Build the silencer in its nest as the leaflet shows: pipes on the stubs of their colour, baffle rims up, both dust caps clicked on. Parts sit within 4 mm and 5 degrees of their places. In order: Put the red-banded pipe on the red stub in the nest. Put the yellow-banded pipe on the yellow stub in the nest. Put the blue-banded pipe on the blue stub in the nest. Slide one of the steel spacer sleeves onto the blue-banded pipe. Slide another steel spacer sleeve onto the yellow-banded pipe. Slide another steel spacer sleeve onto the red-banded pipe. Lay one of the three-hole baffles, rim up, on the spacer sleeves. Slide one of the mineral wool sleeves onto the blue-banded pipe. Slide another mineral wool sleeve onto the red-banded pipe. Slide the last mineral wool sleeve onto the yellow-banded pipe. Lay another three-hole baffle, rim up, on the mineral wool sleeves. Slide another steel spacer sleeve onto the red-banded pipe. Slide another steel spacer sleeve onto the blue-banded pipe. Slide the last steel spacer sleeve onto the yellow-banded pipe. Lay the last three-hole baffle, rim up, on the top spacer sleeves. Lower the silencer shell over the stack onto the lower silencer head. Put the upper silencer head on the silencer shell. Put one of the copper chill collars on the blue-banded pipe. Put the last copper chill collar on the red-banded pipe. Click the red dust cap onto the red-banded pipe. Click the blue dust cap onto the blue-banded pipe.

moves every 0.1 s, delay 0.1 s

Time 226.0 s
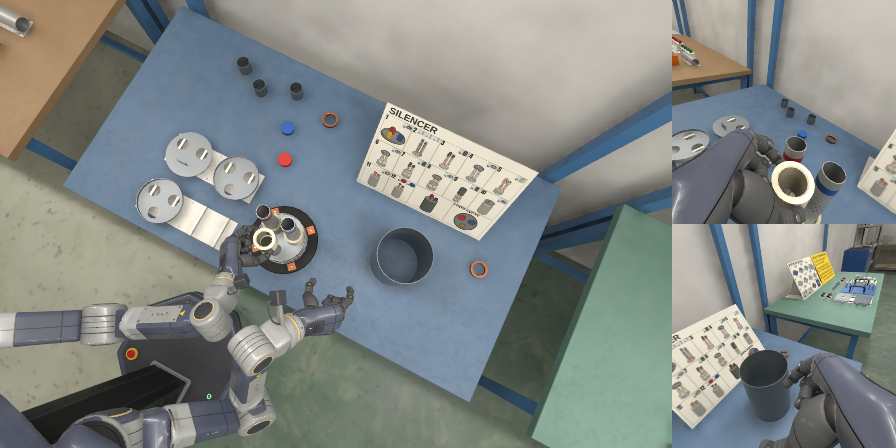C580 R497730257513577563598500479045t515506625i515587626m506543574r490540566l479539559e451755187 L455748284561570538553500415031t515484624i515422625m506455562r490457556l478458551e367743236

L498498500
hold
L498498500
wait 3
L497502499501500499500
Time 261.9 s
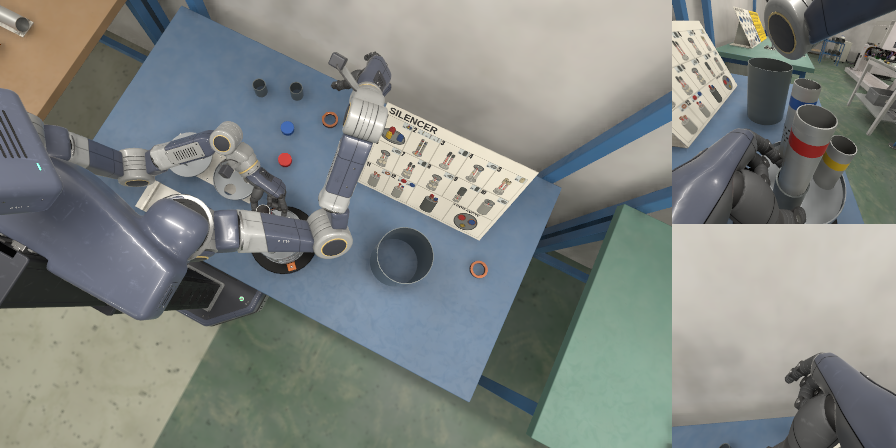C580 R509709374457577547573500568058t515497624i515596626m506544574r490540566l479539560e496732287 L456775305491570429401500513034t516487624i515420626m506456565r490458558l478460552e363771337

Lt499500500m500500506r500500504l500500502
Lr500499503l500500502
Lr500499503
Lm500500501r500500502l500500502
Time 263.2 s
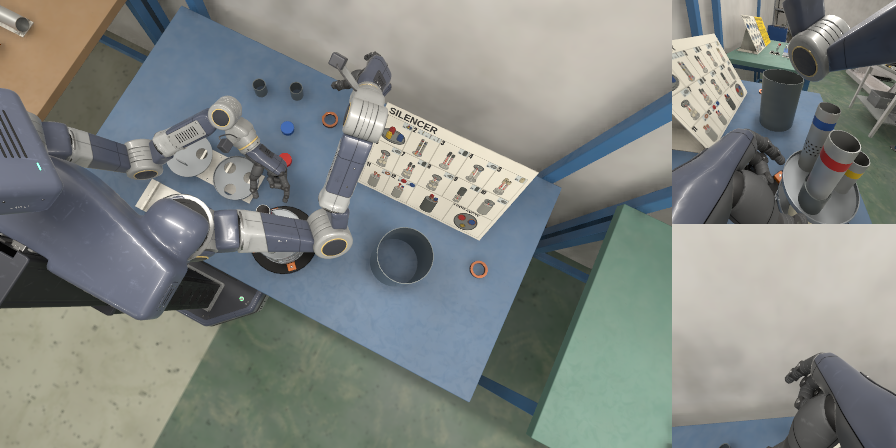C580 R509709374457577547573500568058t515497624i515596626m506544574r490540566l479539560e496732287 L457764319492570429401500512042t515492624i515414626m506456574r490460566l479461560e370767343

L488503545500492500500
L486513547500491500500
L486516547500491500500
L486516547500492500500
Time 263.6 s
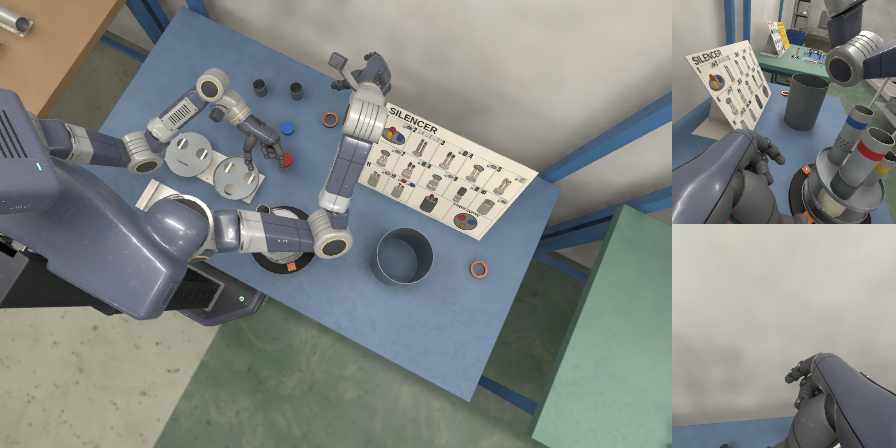C580 R509709374457577547573500568058t515497624i515596626m506544574r490540566l479539560e496732287 L453763339500570428400500500042t515492624i515414626m506456574r490460566l479461560e367767347

L486516547501492500500e494501505
L487516548501491500500
L487516547500491500500
L486516548500491500500
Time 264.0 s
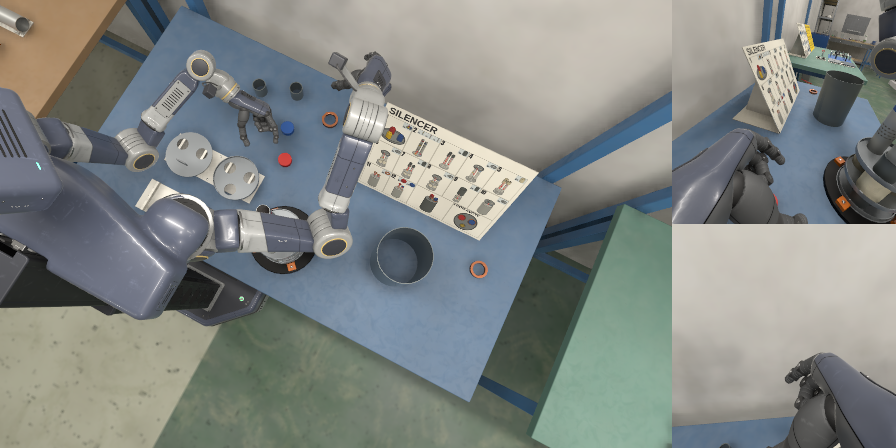C580 R509709374457577547573500568058t515497624i515596626m506544574r490540566l479539560e495732287 L448771361510570429401500487042t515492624i515414626m506456574r490460566l479461560e363768350

L486516548501491500500
L487515547501491500500
L487516547501491501500
L486516547501491500500
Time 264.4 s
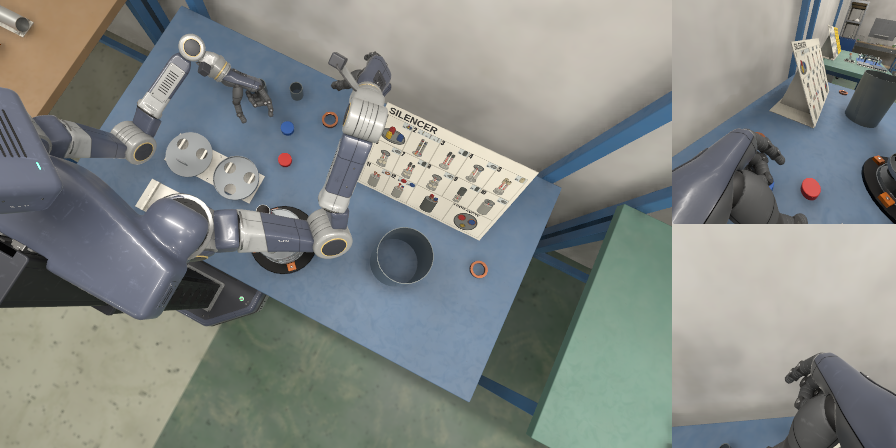C580 R509709374457577547573500568058t515497624i515596626m506544574r490540566l479539560e495732287 L443778382519570431404500473042t515492624i515414626m506456574r490460566l479461560e361767355

L486515547500491500500
L487515547500490500500
L486516547501491500500
L486516546501491500500
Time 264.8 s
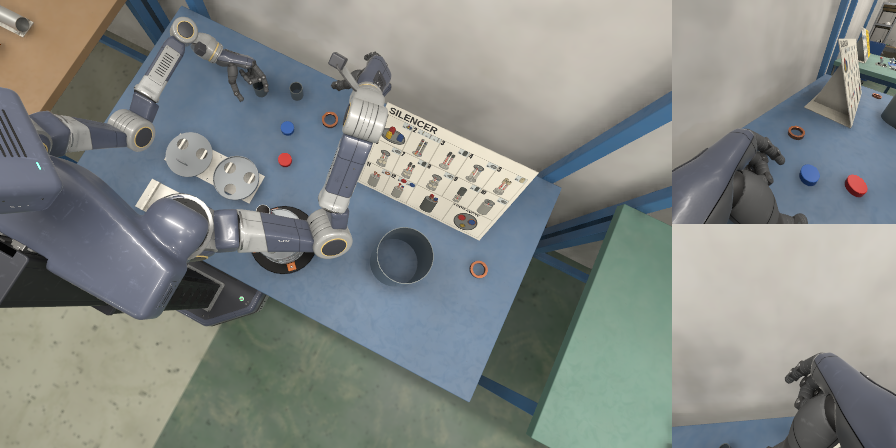C580 R509709374457577547573500568058t515497624i515596626m506544574r490540566l479539560e495732287 L438786404529570434408500460042t515492624i515414626m506456574r490460566l479461560e361764363

L487514544501491500500
L489512537501492501500
L492509528501494501500
L494505517501497500500
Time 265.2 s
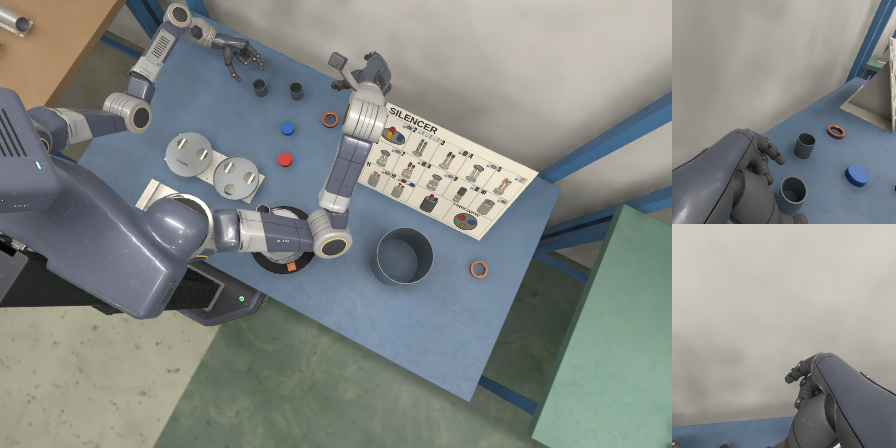C580 R509709374457577547573500568058t515497624i515596626m506544574r490540566l479539560e495732287 L433792423536570439414500449042t515492624i515414626m506456574r490460566l479461560e361758372

L497501506
hold
hold
hold
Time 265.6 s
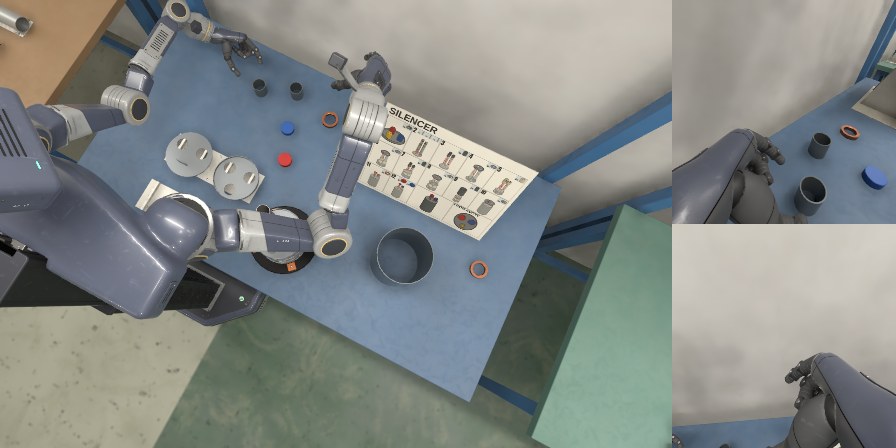C580 R509709374457577547573500568058t515497624i515596626m506544574r490540566l479539560e495732287 L432794428538571440415500447042t515492624i515414626m506456574r490460566l479461560e361756375

hold
L504508493500499500500
L508516486
L510519482
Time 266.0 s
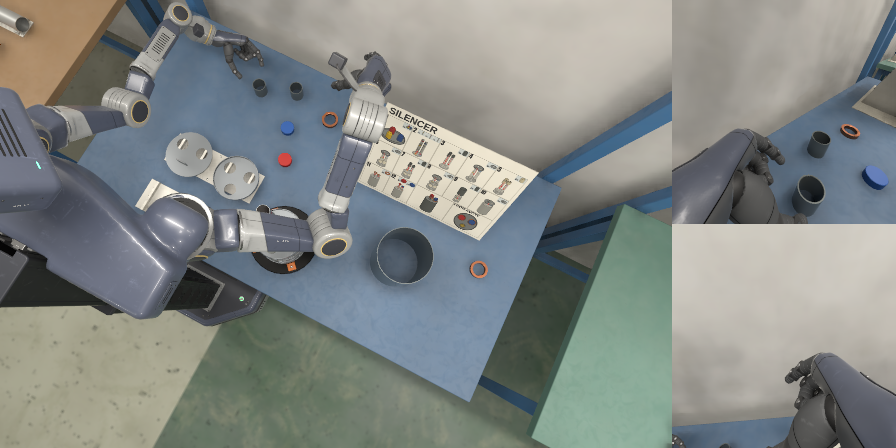C580 R509709374457577547573500568058t515497624i515596626m506544574r490540566l479539560e495732287 L434797426538571441416500446042t515492624i515414626m506456574r490460566l479461560e361756374

L510519482
L508516485
L505511490
L502506494
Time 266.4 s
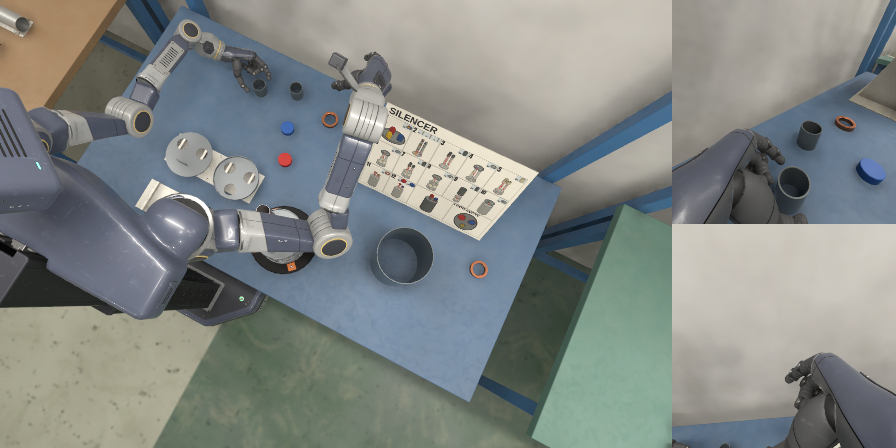C580 R509709374457577547573500568058t515497624i515596626m506544574r490540566l479539560e495732287 L438804419538571441416500446042t515492624i515414626m506456574r490460566l479461560e362760369

hold
hold
hold
Lt500495500i500503500
Lt500488500i500511500
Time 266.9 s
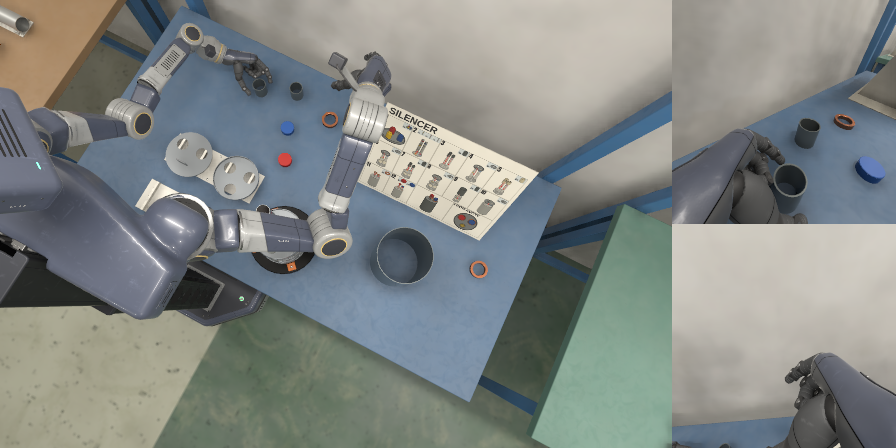C580 R509709374457577547573500568058t515497624i515596626m506544574r490540566l479539560e496732287 L439805418538571441416500446042t515492624i515414626m506456574r490460566l479461560e362760368

Lt500488500
Lt500490500i500511500
Lt500492500
Lt500503500i500502500
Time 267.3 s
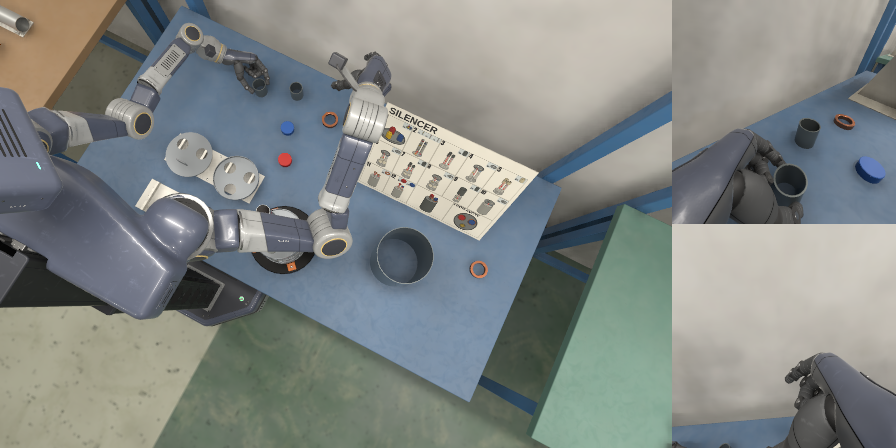C580 R509709374457577547573500568058t515497624i515596626m506544574r490540566l479539560e495732287 L439805419538571441416500446024t515480625i515426626m506456574r490460566l479461560e362760368

Lt501497499i501508498r500500499l500500499
Lt501490498i501514497m500500497r500500497l500500497
Lt502483496i502517496
Lt501483497m500500497r500500497l501500497
Lt501482496i502516496m500500497r500500497l501499498
